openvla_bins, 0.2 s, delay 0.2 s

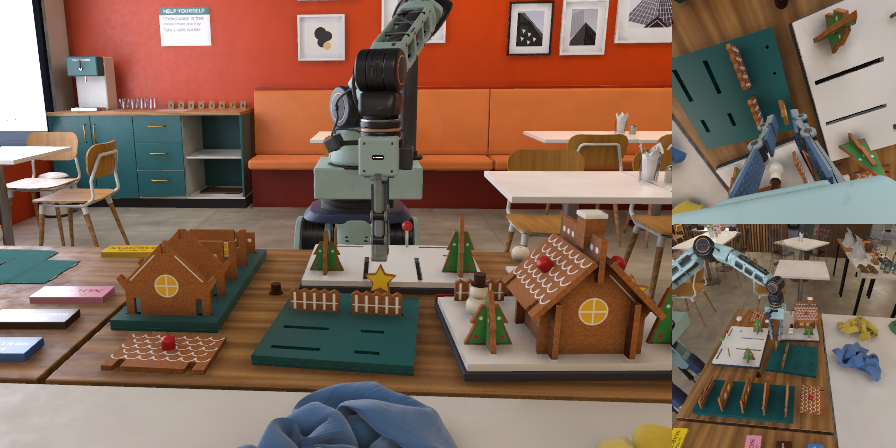R 73 36 989, 1 97 24, 16 -24 96, 25. Base. Camera 382, -1 -97 -24

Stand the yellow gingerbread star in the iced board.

128 141 131 130 130 128 47 128 128 128
